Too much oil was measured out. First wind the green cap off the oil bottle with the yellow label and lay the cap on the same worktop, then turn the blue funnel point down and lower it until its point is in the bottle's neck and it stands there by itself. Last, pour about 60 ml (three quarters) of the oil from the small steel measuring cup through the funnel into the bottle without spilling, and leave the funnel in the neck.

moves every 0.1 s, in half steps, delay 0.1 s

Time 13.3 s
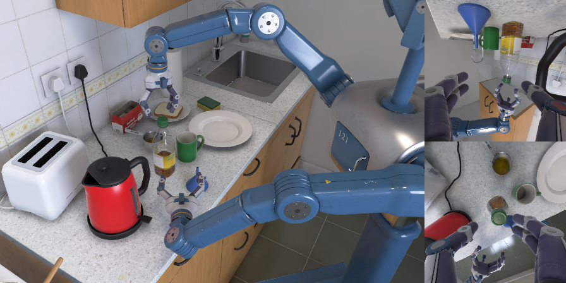C537 R465668511500600500585500552057t500463646i512536647m488536647e550591519 L485698464494500600400499494090t500554646i512447647m488446647e559650404

R508542506t500505500i500495500m500495500
R508530506t500505500i500495500m500495500 Lt500503500i500501500m500501500
R508516506t500505500i500495500m500495500 Lt500497500i500504500m500504500
Rt500505500i500495500m500495500 Lt500498500i500501500m500501500
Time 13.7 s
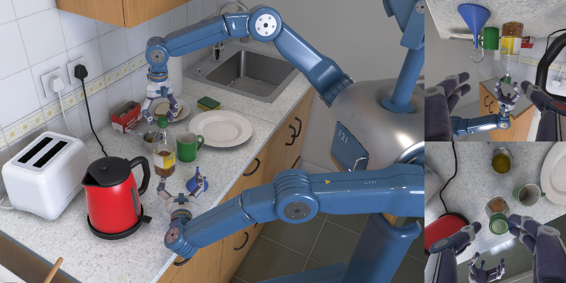C537 R465675511500600500585500552046t500468646i512531647m488531647e549592520 L485698464494500600400499494088t500554646i512449647m488449647e559650404

Rt500505500i500495500m500495500 Lt500496500i500503500m500503500
Rt500505500i500495500m500495500 Lt500499500i500499500m500499500
R506498504t500505500i500495500m500495500 L530508502502500492500t500501500
Rt500505500i500495500m500495500 Lt500501500
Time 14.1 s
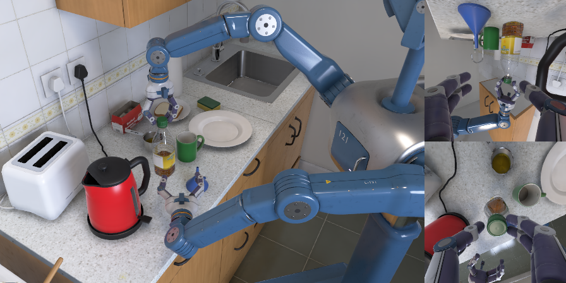C537 R466675511500600500585500552034t500474646i512525647m488526647e549592520 L485698464493500600400500493084t500552646i512450647m488450647e559650404

Rt500505500i500495500m500494500 Lm500499500
Rt500501500i500495500m500499500
Ri500495500
Rt500510497i500494498m500492498 L528510501
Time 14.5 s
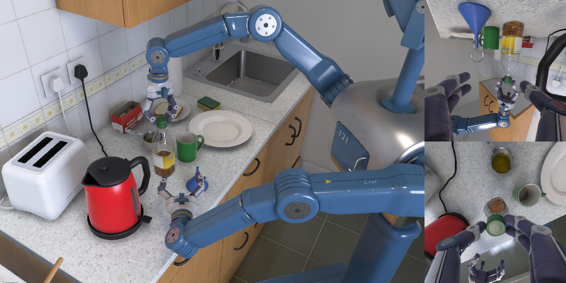C537 R466675511500600500585500552031t500475646i512521647m488525647e549592520 L485698464493499600400500493085t500552646i512449647m488450647e559650404

R506492504t500520493i500488496m500485496
R506480504t500520492i500488495m500485495
R514466491t500519492i500487495m500484495
R527454471t500521491i500485494m500481493
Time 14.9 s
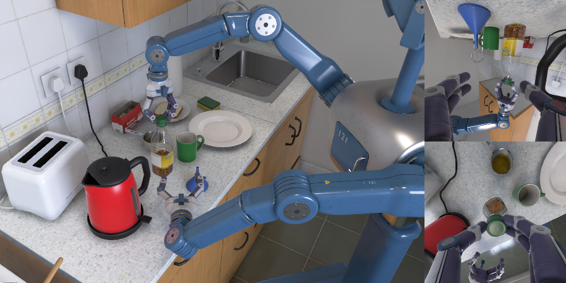C537 R466672511500600500585500552027t500479645i512520647m488524647e550591520 L485699464493499600400500493085t500552646i512449647m488450647e559650404

R543458444t500518493i500487495m500483494 L532506502
R558474417t500520492i500485495m500481494
R565490401500500500500t500522491i500484494m500479493
R563496401t500523490i500483494m500478492
